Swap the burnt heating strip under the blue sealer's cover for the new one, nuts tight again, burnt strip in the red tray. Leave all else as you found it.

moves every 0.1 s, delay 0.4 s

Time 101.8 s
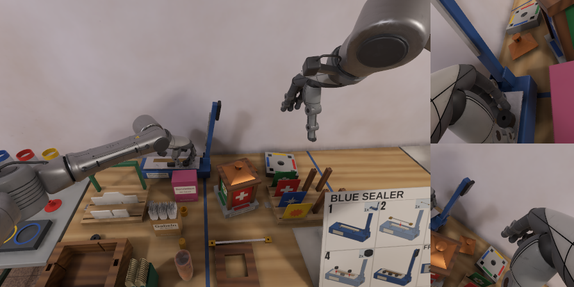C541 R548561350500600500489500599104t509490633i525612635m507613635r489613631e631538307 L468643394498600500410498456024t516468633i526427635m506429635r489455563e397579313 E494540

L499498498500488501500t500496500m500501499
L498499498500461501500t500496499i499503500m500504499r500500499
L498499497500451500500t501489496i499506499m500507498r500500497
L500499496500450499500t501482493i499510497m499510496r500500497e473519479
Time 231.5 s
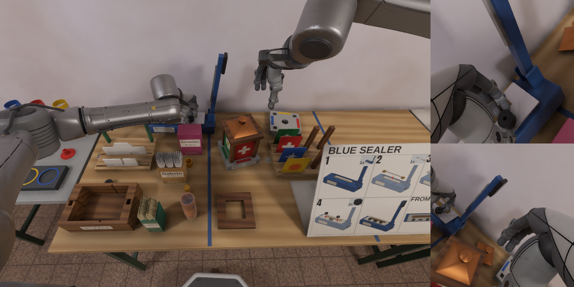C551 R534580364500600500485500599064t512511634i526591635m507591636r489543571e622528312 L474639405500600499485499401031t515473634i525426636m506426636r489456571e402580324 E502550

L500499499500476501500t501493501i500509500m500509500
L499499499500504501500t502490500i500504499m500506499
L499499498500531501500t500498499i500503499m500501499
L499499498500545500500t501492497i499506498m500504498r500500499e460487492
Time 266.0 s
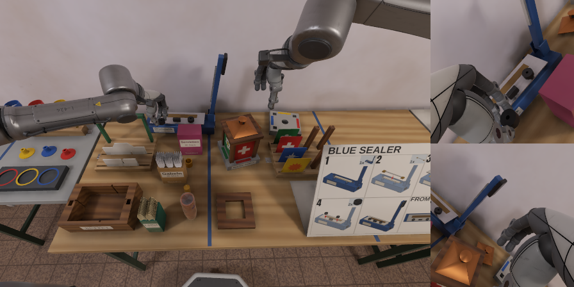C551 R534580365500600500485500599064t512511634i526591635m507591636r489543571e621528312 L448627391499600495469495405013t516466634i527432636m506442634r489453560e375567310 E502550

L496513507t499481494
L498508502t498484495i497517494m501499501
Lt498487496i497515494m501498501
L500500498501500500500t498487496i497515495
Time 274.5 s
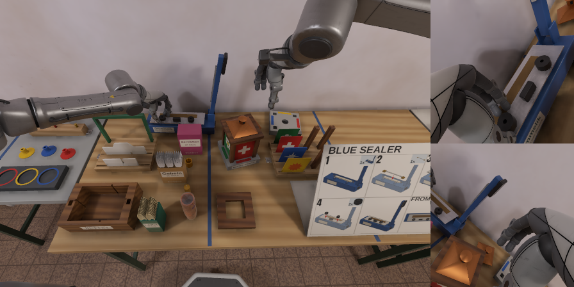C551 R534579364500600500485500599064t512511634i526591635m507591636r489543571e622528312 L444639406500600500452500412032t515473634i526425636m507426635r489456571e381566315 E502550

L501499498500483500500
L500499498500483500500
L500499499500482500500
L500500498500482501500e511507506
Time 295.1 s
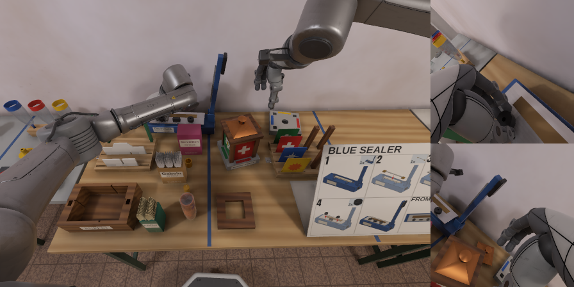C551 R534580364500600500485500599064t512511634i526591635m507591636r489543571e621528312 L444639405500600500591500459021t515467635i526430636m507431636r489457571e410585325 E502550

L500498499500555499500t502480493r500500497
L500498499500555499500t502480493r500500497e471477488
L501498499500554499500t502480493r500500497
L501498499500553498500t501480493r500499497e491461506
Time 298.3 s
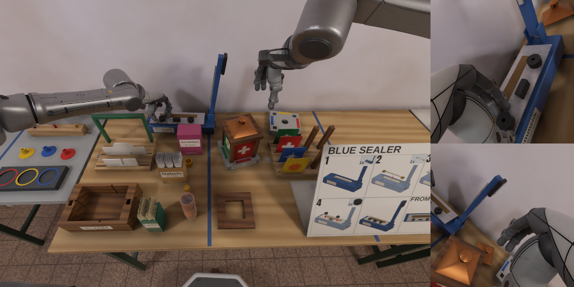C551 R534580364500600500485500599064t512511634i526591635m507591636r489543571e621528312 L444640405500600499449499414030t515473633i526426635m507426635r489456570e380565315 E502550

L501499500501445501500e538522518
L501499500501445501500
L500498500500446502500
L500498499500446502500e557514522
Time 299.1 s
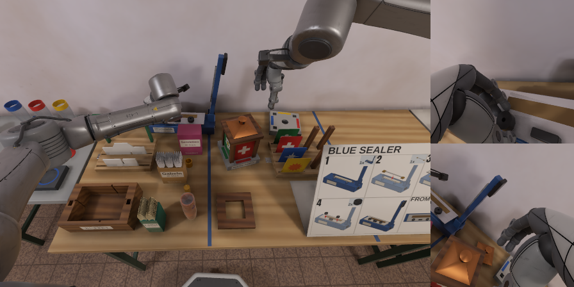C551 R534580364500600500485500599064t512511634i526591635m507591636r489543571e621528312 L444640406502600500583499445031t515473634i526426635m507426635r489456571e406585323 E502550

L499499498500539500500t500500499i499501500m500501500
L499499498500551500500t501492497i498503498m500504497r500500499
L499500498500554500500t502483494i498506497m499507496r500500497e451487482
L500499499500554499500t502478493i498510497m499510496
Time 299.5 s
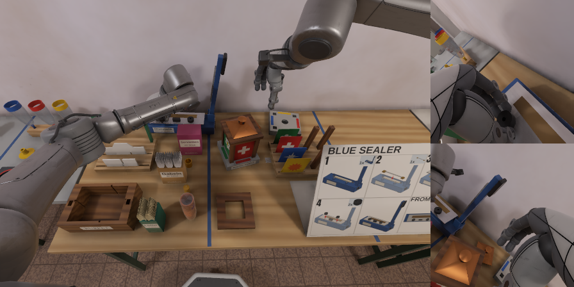C551 R534580364500600500485500599064t512511634i526591635m507591636r489543571e621528312 L444640405500600500595500469020t516467635i527431636m507430636r489456571e413586326 E502550

L500498499500554499500t502480493r500500497e458480482
L500498499500554499500t502480493r500500497
L500499499500554499500t501481493i499510497r500500497
L500499499500553498500t501481494r500500497e482469497
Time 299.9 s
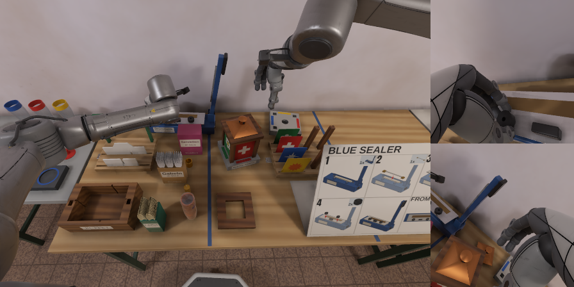C551 R534580364500600500485500599064t512511634i526591635m507591636r489543571e622528312 L444640405499600499546500411019t516466634i526431635m506430635r489456568e393581319 E502550

L501499499500551498500t501481494r500499497
L500499499500545499500t501481494m501510496r500499497e504461514
L500498500500538499500t501481493
L500498500500535500500t501481493r500499498
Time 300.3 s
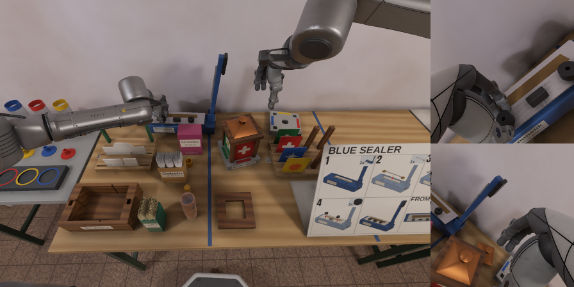C551 R534580365500600500485500599064t512511634i526591635m507591636r489543571e622528312 L444640405499600499469499405018t516465634i526431635m506430635r489456565e381570314 E502550

L501498500500535500500t501481493e519514511
L501498500499539500500t500481493r500499499
L501498499499547500500t501480493r500499499
L502498499499546499500t500489497i499505499m500505498
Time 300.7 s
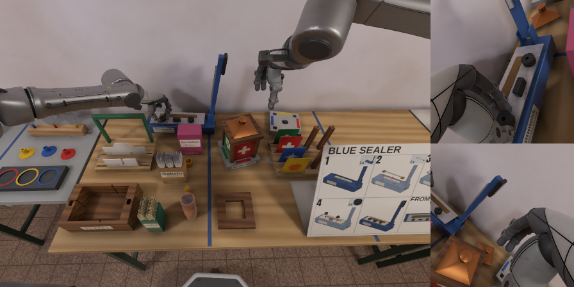C551 R534580365500600500485500599064t512511634i526591635m507591636r489543571e621528312 L443640406499600500421499439018t516465634i526431635m507431635r489455561e383558319 E502550

L502498498499535499500t500499500i500501500m500501500r500501500
L502498498499511500500t500501500i499500500m500499500r500501501
L501499498499478501500i500499500e479496490
L499499497500458501500t500499500m500498500
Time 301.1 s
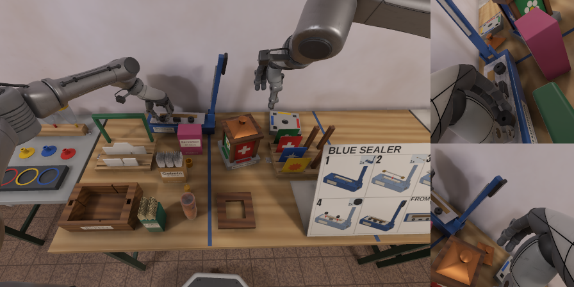C551 R534580364500600500485500599064t512511634i526591635m507591636r489543571e622528312 L444640406501600501400501503019t516466634i527431635m507431635r489454560e398566326 E502550

L498499496500454500500t500499500i500499500
L500499497500457500500t500502500i500496500m500496500
L501499498500461500500t500503499m500498500
L502499497501464499500
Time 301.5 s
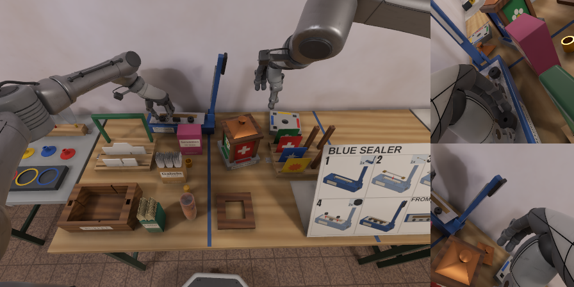C551 R534579364500600500485500599064t512511634i526591635m507591636r489543571e621528312 L444640406499600500402499478023t515469634i527430635m507430635r489455561e392564323 E502550

L502499497501464499500t500502500i499500500m500499500r500501505e490514489
L502499498501462500500i499500500r500501506
L501499499501459500500t500501501r500501506
L501499499502453500500r500501505
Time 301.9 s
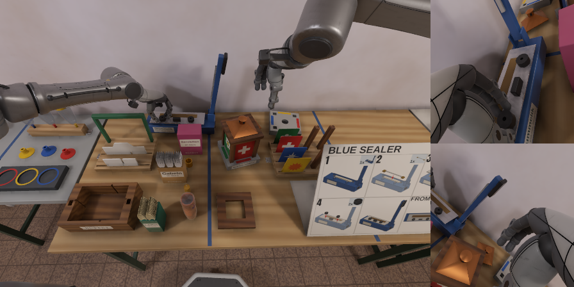C551 R534579364500600500485500599064t512511634i526591635m507591636r489543571e621528312 L443640405499600499431499428029t515471634i527426635m507427635r489455561e382558318 E502550

L501499500501447501500r500501504e521530507
L501499500501445501500
L501498500501445501500
L500499500501445501500e546519521
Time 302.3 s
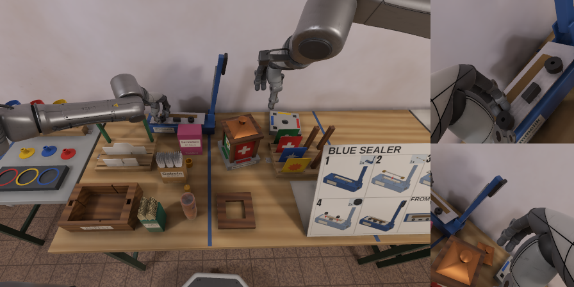C551 R534580365500600500485500599064t512511634i526591635m507591636r489543571e622528312 L444640405501600499484499401031t515473634i526426635m507426635r489456568e382570314 E502550

L500498500500445502500
L500498500500445502500
L501498499500451502500t501496500i500503500m500502500
L500498498500464502500t501493500i500507500m500506500e542505513
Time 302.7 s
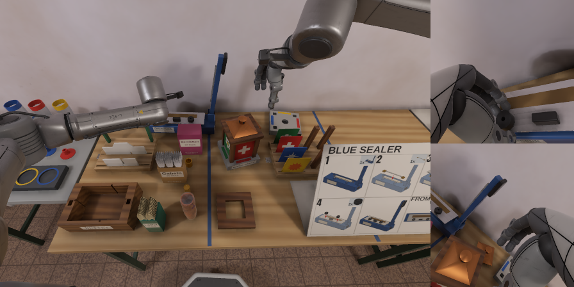C551 R534580364500600500485500599064t512511634i526591635m507591636r489543571e621528312 L444640405502600500559499419031t515473634i526426635m507426635r489457571e395579321 E502550

L499499497500485502500t502490500i500509500m500509500
L499498498500517501500t501495500i500501500m500499500
L498499498500542501500t500498499i499503499m500502499e460492489
L498499497500552500500t501490496i499507497m500506497r500499499
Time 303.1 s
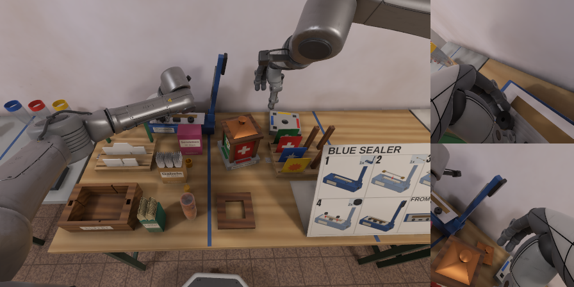C551 R534580364500600500485500599064t512511634i526591635m507591636r489543571e621528312 L444640405501600500597499476022t516468635i526430636m507428636r489457571e414584327 E502550

L498499497500554500500t502482494i498511497m500511497r500500497
L498499498500554500500t502478493i498512497m499511496r500500497e455484480
L498498498501554499500t502479493i498511497r500500497
L498499498500554499500t502479493r500500497e467477485
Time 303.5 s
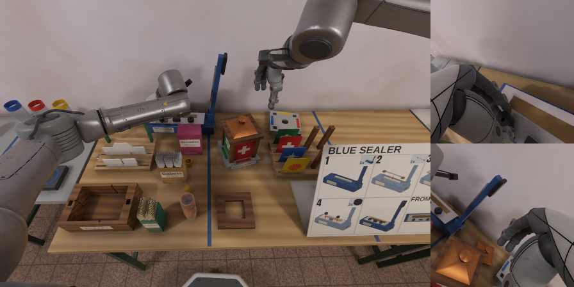C551 R534579364500600500485500599064t512511634i526591635m507591636r489543571e621528312 L444640405500600499574500433020t516466634i526431636m507429635r489457571e401581324 E502550

L498499499500554499500t502479493r500500497
L499499499500553499500t502480493r500499497
L499499499500549499500t501480493r500499497e497461508
L499499500500541499500t501480493r500499497
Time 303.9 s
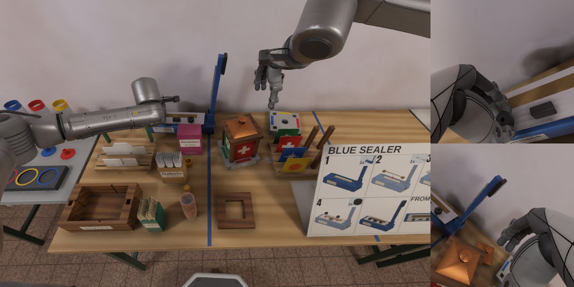C551 R534580364500600500485500599064t512511634i526591635m507591636r489543571e622528312 L444640405499600499504499400018t516465634i526432636m506430635r489457566e384573316 E502550

L498498501500535499500t501480493
L499498501500533500500t501479493r500499498e515501511
L500498501500533500500t501479493e516524507
L499498501500537500500t501479493r500498499
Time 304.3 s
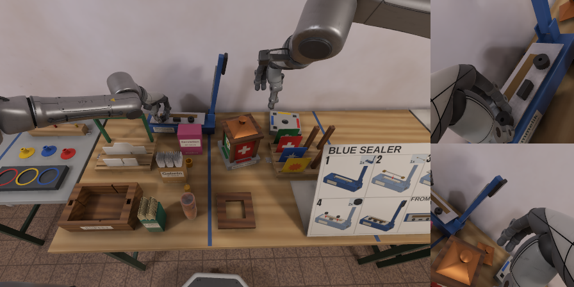C551 R534579365500600500485500599064t512511634i526591635m507591636r489543571e622528312 L444640405499600499438499422018t516466634i526432635m506430635r489455562e382558318 E502550

L499499501499545500500t501479493
L500498501499546500500t500487496i499506498m500506498r500499500
L502498500499536499500t500498500i500502500m500501500r500501500
L502498499500523500500t500501500i499500500m500500499
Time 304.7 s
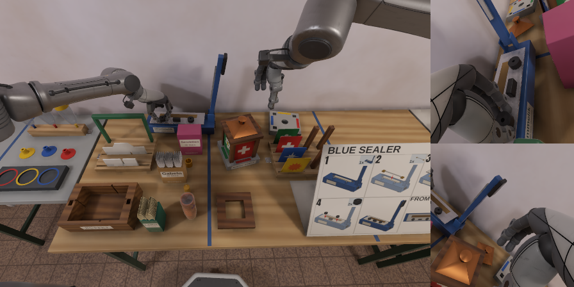C551 R534579365500600500485500599064t512511634i526591635m507591636r489543571e622528313 L444640406499600500405499469018t516466634i526432636m506430635r489454560e388562321 E502550

L501498499500510500500i500499500m500499500
L501499498t500500499m500499500
Li500499499m500498500
Lt500502500i500496500m500496500
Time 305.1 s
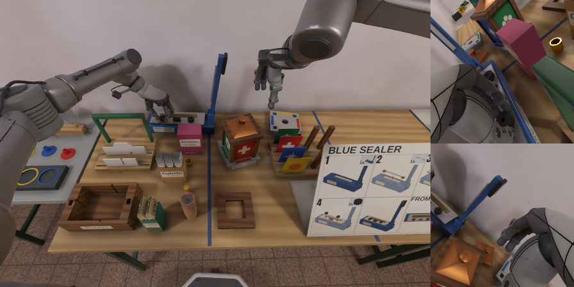C551 R534580365500600500485500599064t512511634i526591635m507591636r489543571e621528312 L444640406500600501401500513021t515468635i526432636m506430635r489454560e403566329 E502550

Lt499504500i500495500m500496500r500502505
Lt499504500r500503507
L500499499500492501500t500502500r500502507
L499499499500472501500m501497501r500500506e468497485
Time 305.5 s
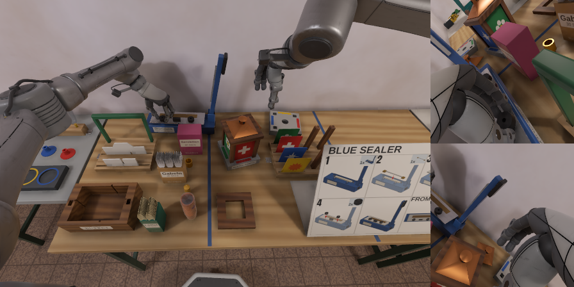C551 R534579364500600500485500599064t512511634i526591635m507591636r489543571e622528312 L444640406501600500401500515026t515470634i526429635m506428635r489454560e405567330 E502550

L499499498500456501500m501497501
L499498496501453500500m500500501
L500499497501456499500m500501500r500500501e469483482
L501499498501460499500
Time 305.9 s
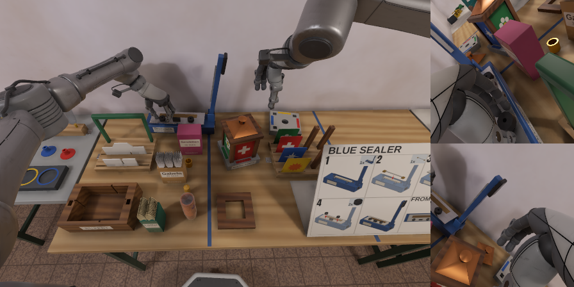C551 R534580364500600500485500599064t512511634i526591635m507591636r489543571e621528312 L444640406499600500400499497032t515474634i526426635m507425635r489457569e398566327 E502550

L502499498501464499500e487498491
L502499497501464499500
L501500498501462499500
L501499499502459500500
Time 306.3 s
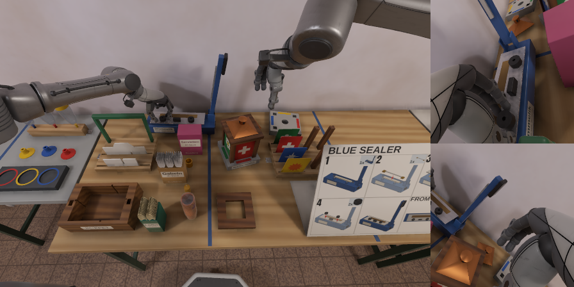C551 R534580364500600500485500599064t512511634i526591635m507591636r489543571e622528312 L443640406499600499422498437032t515473634i526426635m507425636r489457571e384559319 E502550

L501499499501453500500
L501499500501448501500
L501499500501445501500
L501499500501445501500e540523519
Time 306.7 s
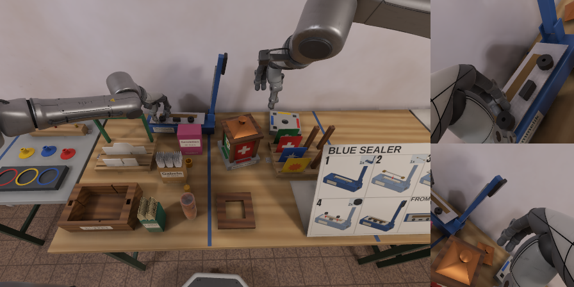C551 R534580364500600500485500599064t512511634i526591635m507591636r489543571e622528312 L444640405500600499467499406032t515473634i526426635m507425636r489457571e381567315 E502550

L501499499501445501500
L501499499500445502500
L501499499499445502500e559513522
L501499499499449502500t500497500i500503500m500503500
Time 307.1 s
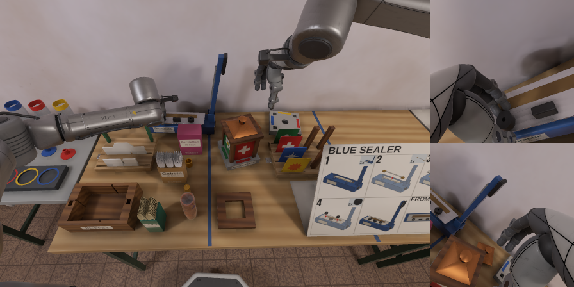C551 R534580365500600500485500599064t512511634i526591635m507591636r489543571e621528312 L444640405502600499543499410032t515473634i526426635m507425636r489457571e391578318 E502550

L501498498500462502500t501494500i500506500m500506500
L500499497t501491500i500509500m500509500
L498499498500516501500t502490500i500503500m500501500e487497498
L499499498500542501500t500498499i499502499m499502498
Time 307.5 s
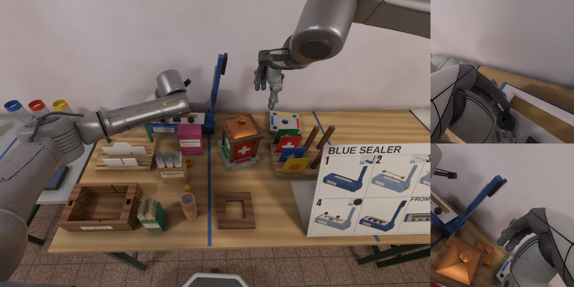C551 R534580364500600500485500599064t512511634i526591635m507591636r489543571e621528312 L444640406502600500594499466030t515473634i526426635m507426636r489457571e412584326 E502550

L498499498500553500500t501490496i498505498m499506497r500500498e449487485
L498500498500555500500t501483493i498510496m499510495r500500497
L499499499500556500500t501481493i498511496r500500497
L499498499500556499500t501480494i499511497m500509497r500500497e459481482
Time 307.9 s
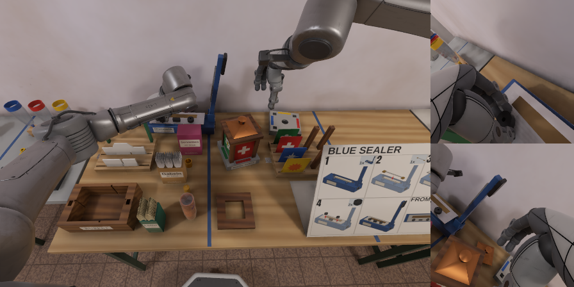C551 R534580364500600500485500599064t512511634i526591635m507591636r489543571e621528312 L444640405500600500588500453022t516467635i526430636m507429636r489457571e408584325 E502550

L499498499500555499500t501480494r500500497
L500498499500555499500t501480493r500500497
L500499498500555499500t501480494r500499497e484468498
L500499499500552499500t501481494r500499497e496457509
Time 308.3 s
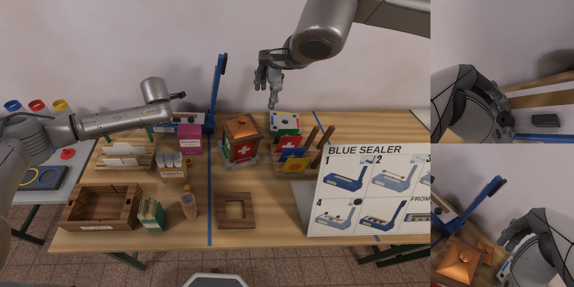C551 R534580364500600500485500599064t512511634i526591635m507591636r489543571e622528312 L444640405499600499527500404019t516467634i525431635m506431634r489457567e388577317 E502550

L500499499500544499500t501481494r500499497
L499498500500536499500t501481494
L500498500500534499500t501481494r500499498e516499513
L501498500500535500500t500480494e518523509
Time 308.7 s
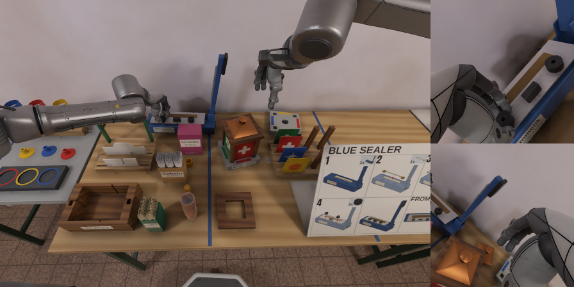C551 R534580365500600500485500599064t512511634i526591635m507591636r489543571e622528312 L444640405499600499450499413019t516466634i526431635m506431635r489456563e381563316 E502550

L500498500500538500500t500480493r500498499
L500499500499545500500t500480493
L501499499499548500500t500487496i498507498m500505498
L502498498499538500500t500498500i499502500m500501500r500501500
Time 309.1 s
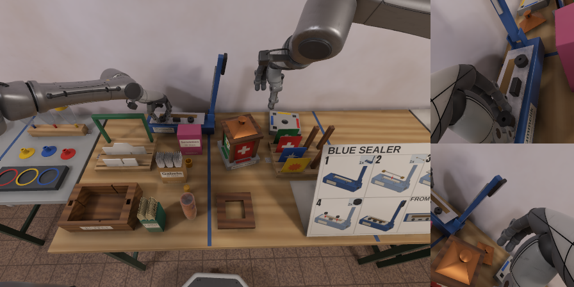C551 R534580365500600500485500599064t512511634i526591635m507591636r489543571e621528312 L443640406499600500413500450019t516467634i526432635m506432635r489455561e385560320 E502550

Lt500501500i500500499m500499500
L500499498499486501500i501500500
L499499497499461501500t500500499i500499500m500498500e457496478
L498498496500453500500t500500499i500498500m500498500
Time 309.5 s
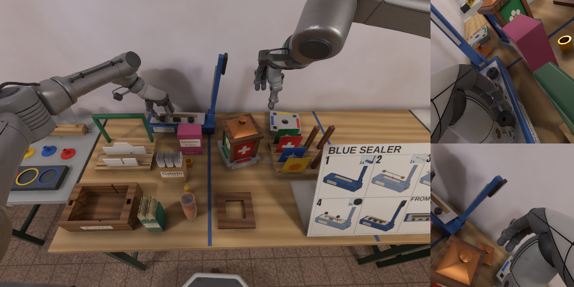C551 R534580364500600500485500599064t512511634i526591635m507591636r489543571e621528312 L444640406501600501400500509020t516468634i526431636m506432635r489453560e402567329 E502550

L499498497501454500500t500503500i500496500m500496500
L500499498501458500500i500496500m500496500
L502499498501462499500m500497500
L502499498501463499500m500499500r500502505
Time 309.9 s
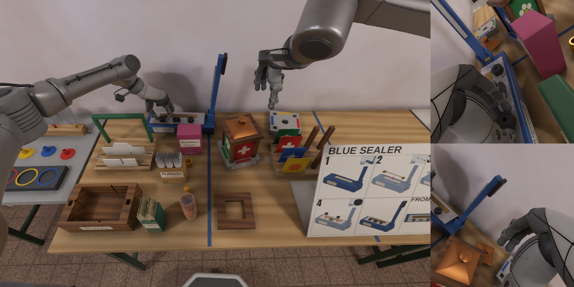C551 R534580364500600500485500599064t512511634i526591635m507591636r489543571e622528312 L444640406499600499405499469024t515469634i526430635m506429635r489454560e390564322 E502550

L502499497501462499500r500503507
L501499498501460500500r500502507
L501499499501454500500i499500500r500500506
L501499500501447500500
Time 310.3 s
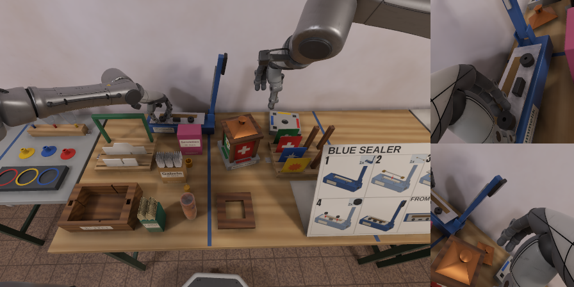C551 R534580364500600500485500599064t512511634i526591635m507591636r489543571e621528312 L444640405499600499437499422031t515472634i526426635m506426635r489455562e381560317 E502550

L501499500502444501500
L501498501502444501500r500500501
L501498501501444501500e546521521
L501498500500444502500
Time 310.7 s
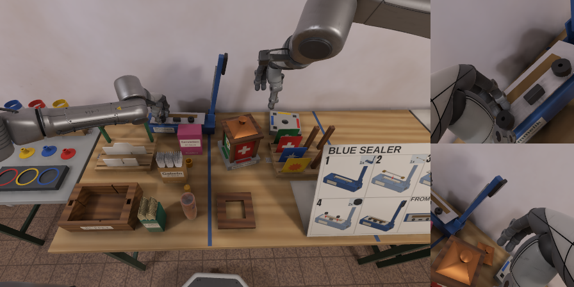C551 R534580365500600500485500599064t512511634i526591635m507591636r489543571e622528312 L444640405501600498498498400031t515473634i526426635m506426635r489457570e384573315 E502550

L500498499500444502500
L500498499500447502500t500499500i500502500m500501500e558510520
L500498498500459502500t501495500i500505500m500505500
L500497498500476502500t501492500i500508500m500508500
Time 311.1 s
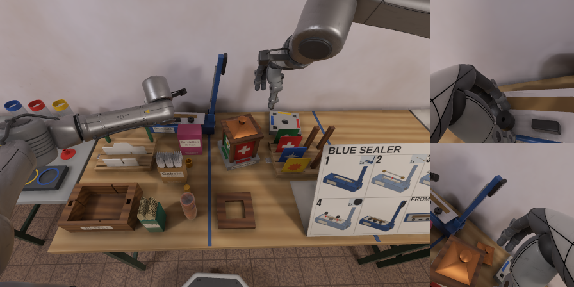C551 R534580364500600500485500599064t512511634i526591635m507591636r489543571e621528312 L444640406502600500571499430031t515473634i525426635m506426635r489457571e400582322 E502550

L499499498500508501500t502490500i500505500m500510500
L499499499501538501500t500500499i500502499m500500499e464494490
L499499498501552500500t500494498i499506498m500503498r500500498
L499499498500555500500t501485494i499509497m500506496r500500497
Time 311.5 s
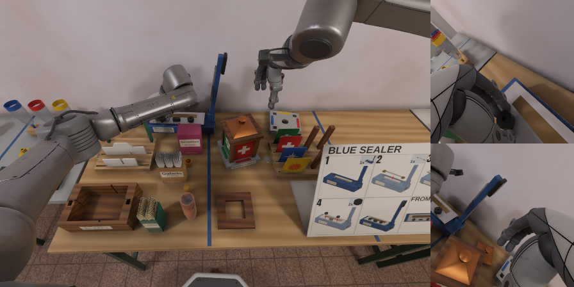C551 R534580364500600500485500599064t512511634i526591635m507591636r489543571e621527312 L444640405501600500598499481023t515468634i526429636m506430635r489457571e417585327 E502550

L500498499500555500500t501482494i498511497m500508497r500500497e452483481
L500498499500555499500t501481494i498512497m500509497r500500497
L500498499500555498500t501482495m500509497r500500497
L500498499500555498500t501482495r500500497e471475487
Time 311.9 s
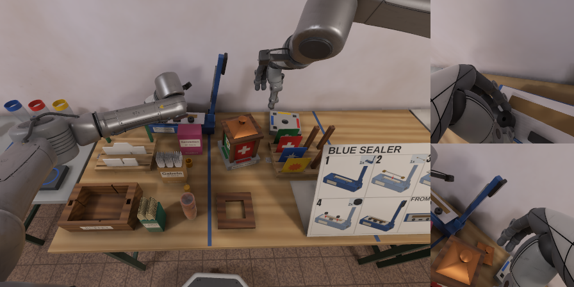C551 R534579364500600500485500599064t512511634i526591635m507591636r489543571e622528312 L444640405499600499566500425020t516466633i526430636m506431635r489457569e399582322 E502550

L500499499500555499500t501482494r500500497
L501499499500553499500t501482494r500499497e493458506
L501498499500545498500t501483494r500499497
L500498500501538499500t501483494
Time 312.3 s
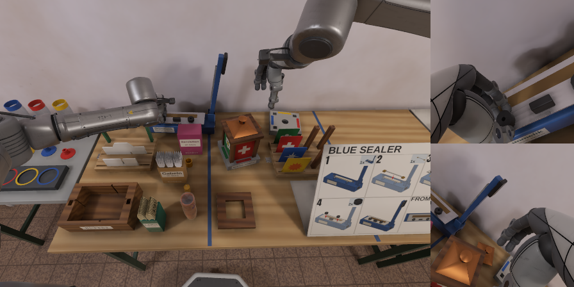C551 R534579365500600500485500599064t512511634i526591635m507591636r489543571e622528312 L444640405499600499491499400018t516465634i526430636m506432635r489457565e383572315 E502550

L501498500501535500500t501483494i498512496r500499498
L502498499500535500500t501482494m501507497e517518509
L503498497499538500500t501481494i498515496m501506498r499498499
L503498496498545500500t501480494m501504499
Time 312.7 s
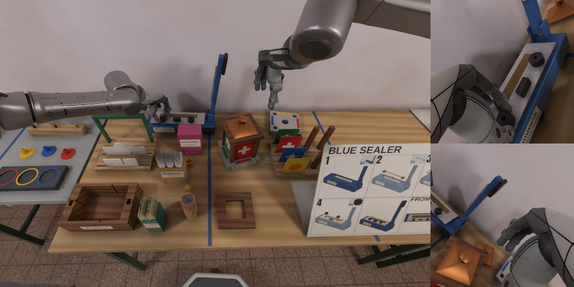C551 R534580365500600500485500599064t512511634i526591635m507591636r489543571e622528312 L443640405499600500431499428018t516466634i526430636m505433635r489456562e382557318 E502550

L504498495498550500500t500486496i499512497m500503499r500499500
L504498494499541499500t500495499i500505499m500501500r501501500
L503499493498528500500t500500499i500501499m499498500
L501499494499515501500t500500499i499499499
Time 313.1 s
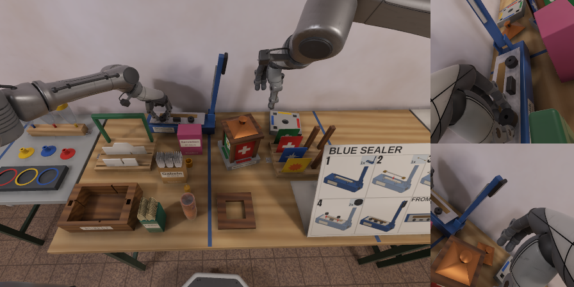C551 R534579364500600500485500599064t512511634i526591635m507591636r489543571e622527312 L443640406499600501403499475016t516465634i525429636m506436634r489454560e392564323 E502550

Lm500496500
Lt500499500i500498500
L499499496t500501500i500497500m500496500
Lt500503499i500496500m500495500
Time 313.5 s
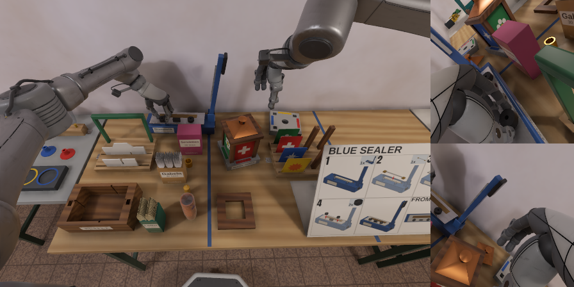C551 R534580364500600500485500599064t512511634i526591635m507591636r489543571e621527311 L444640406501600501402501519019t516468634i525429636m505436634r490454560e407567330 E502550

Lt500503499
L500499497499498500500t500502500i500499500r500500501
L500499498500492500500i500501500m501498501r500501505
L500499498500485500500t500501501m501498501r500502507
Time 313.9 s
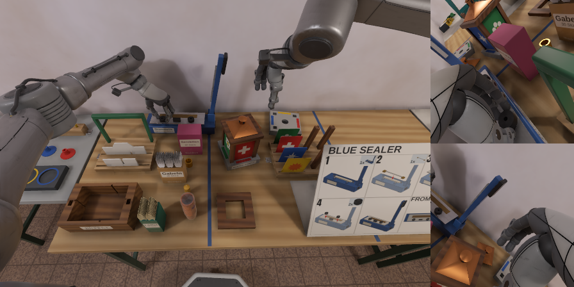C551 R534579364500600500485500599064t512511634i526591635m507591636r489543571e621528312 L444640406500600500402500520025t515469633i525425636m505431634r490455560e407567331 E502550

L499498497500482500500t500501501m501498501r500502507
L499498498500481500500r500501505
L500499498500481500500t500501500r500500504e481496489
L501499498501480500500m500499500
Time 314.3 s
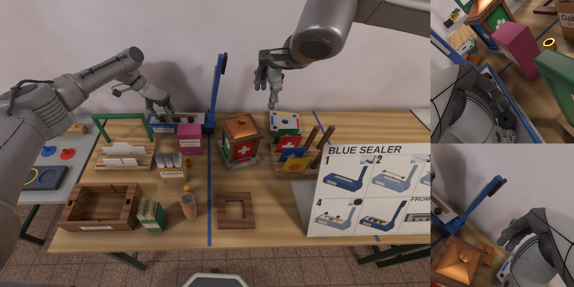C551 R534580364500600500485500599064t512511634i526591635m507591636r489543571e621528312 L444640405500600500400500508029t515472633i525425636m506428634r490456565e402567328 E502550

L500498499501472500500
L499499499501463500500
L499499498501461500500
L501499497501463499500
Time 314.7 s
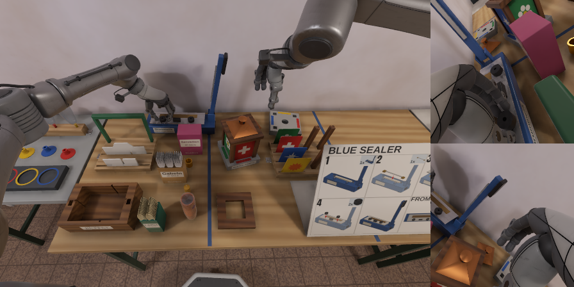C551 R534580364500600500485500599064t512511634i526591635m507591636r489543571e622528312 L444640405499600500402499480031t515473634i525425636m507426635r490457571e392565324 E502550

L502499497501463499500e488508488
L503499497501462500500
L502499498501459500500
L501499499501453500500
